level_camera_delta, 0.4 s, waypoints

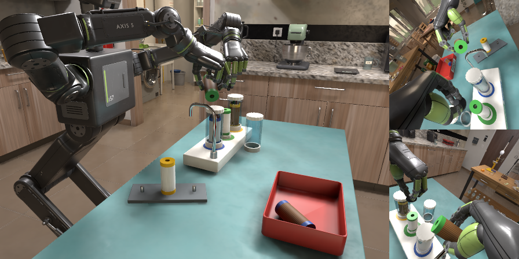R 49 172 823, 10 94 34, 99 -11 1, 32, tips 16 21 125, 24 67 126, 6 68 125, -10 43 56, -22 42 51. L 118 196 979, 0 100 -6, -8 6 99, 6, tips 15 -34 124, 24 -55 126, 6 -53 125, -10 -43 56, -22 -42 51. Base. Camera 432, 0 35 94, 100 -1 0

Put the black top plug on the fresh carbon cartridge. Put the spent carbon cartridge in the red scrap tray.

R434505426473494507485t502517497i499490498m500494497r500500500l500500500 L492516492507500501494t499486495i498508497m500506497r500500500l500500500 B500500500
